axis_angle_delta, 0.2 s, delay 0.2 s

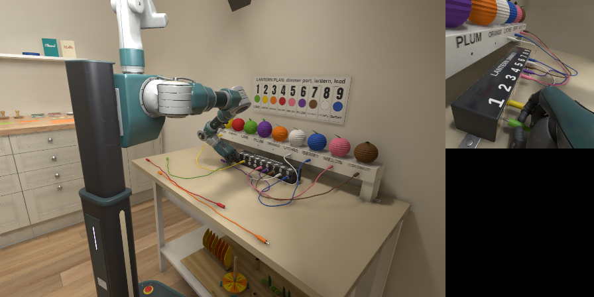R 560 -135 16, 37 -30 -88, -37 -91 16, 0, tips 18 35 106, 18 57 108, 6 45 63, -10 43 56, -22 42 51. Base. Camera -493 -642 442, 84 47 -29, 49 -87 2

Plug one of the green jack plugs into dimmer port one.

position: 0.3 -0.2 0.0; rotation: 0.06 0.07 -1.00 1.2; gripper: 0.0; thumb: 0.4 2.3 -1.5; index: 0.5 -2.1 -1.7; middle: 0.0 0.0 0.0; ring: 0.0 0.0 0.1; little: 0.0 0.0 0.0
base: 0.0 0.0 0.0
